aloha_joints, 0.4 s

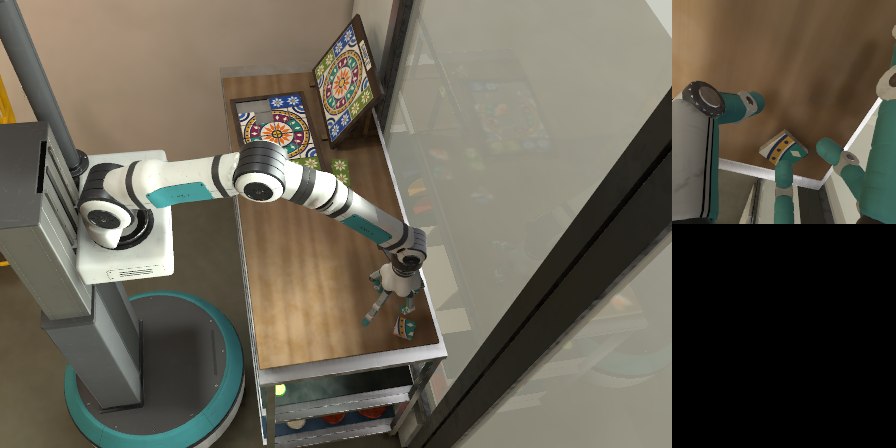R joints 14 60 68 0 51 21, 711 -162 82, 1 0 -100, 82 -57 1, 63, tips 0 -40 146, 113 -37 129, 23 32 147, -23 32 147, -113 -37 129. Torso joints 745. Base. Camera 302 -840 1539, 17 53 -83, 98 -18 9
[0.246, 1.047, 1.192, 0.001, 0.893, 0.364, 0.40, 0.000, -0.040, 0.146, 0.113, -0.037, 0.129, 0.023, 0.032, 0.147, -0.023, 0.032, 0.147, -0.113, -0.037, 0.129, 0.745, 0.000, 0.000, 0.000]

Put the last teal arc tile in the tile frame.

[0.329, 1.246, 0.870, 0.004, 1.022, 0.192, 0.40, 0.000, -0.040, 0.146, 0.113, -0.036, 0.129, 0.024, 0.032, 0.147, -0.023, 0.032, 0.147, -0.113, -0.037, 0.129, 0.745, 0.000, 0.000, 0.000]
